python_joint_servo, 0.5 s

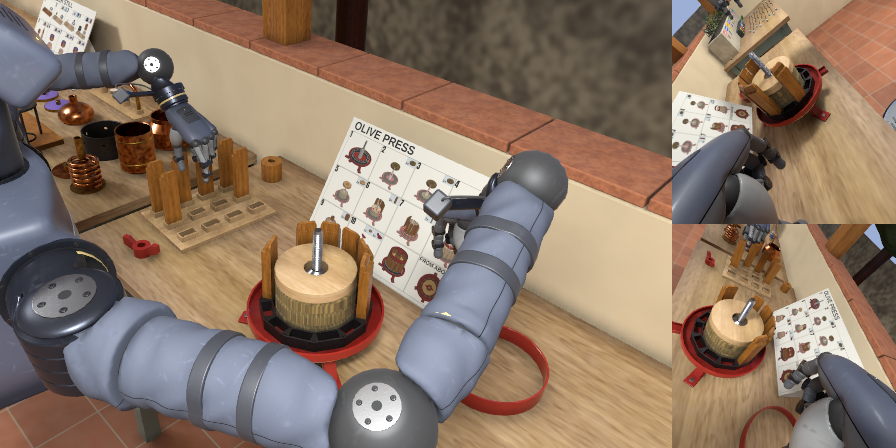R joints 97 62 -76 83 118 -84 -44, 540 -309 322, 0 0 -100, 34 94 0, 49, tips 15 3 125, 15 90 125, 6 44 75, -10 40 66, -22 39 60. L joints 101 83 -97 112 120 -67 -49, 426 314 215, 0 -1 -100, -29 96 -1, 39, tips 15 -9 124, 15 -84 125, 6 -44 74, -10 -40 66, -21 -39 59. Torso joints 623. Base. Camera 4 -737 833, 50 66 -56, 81 -58 4
right.servo_j([1.686, 1.073, -1.319, 1.457, 2.052, -1.468, -0.768])
right.gripper.move(0.049)
right.move_thumb(0.015, 0.003, 0.125)
right.move_index(0.015, 0.090, 0.125)
right.move_middle(0.006, 0.044, 0.075)
right.move_ring(-0.010, 0.040, 0.066)
right.move_little(-0.022, 0.039, 0.060)
left.servo_j([1.767, 1.451, -1.697, 1.953, 2.095, -1.170, -0.855])
left.gripper.move(0.039)
left.move_thumb(0.015, -0.009, 0.124)
left.move_index(0.015, -0.084, 0.125)
left.move_middle(0.006, -0.044, 0.074)
left.move_ring(-0.010, -0.040, 0.066)
left.move_little(-0.021, -0.039, 0.059)
torso.move(0.623)
base.move(0.000, 0.000, 0.000)

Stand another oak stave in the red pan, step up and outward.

right.servo_j([1.685, 1.073, -1.318, 1.455, 2.051, -1.469, -0.770])
right.move_thumb(0.016, 0.003, 0.125)
right.move_index(0.015, 0.090, 0.126)
right.move_little(-0.021, 0.039, 0.059)
left.servo_j([1.676, 1.523, -1.669, 1.632, 2.204, -1.446, -1.387])
left.gripper.move(0.040)
left.move_thumb(0.015, -0.010, 0.124)
left.move_ring(-0.010, -0.041, 0.065)
left.move_little(-0.021, -0.039, 0.060)
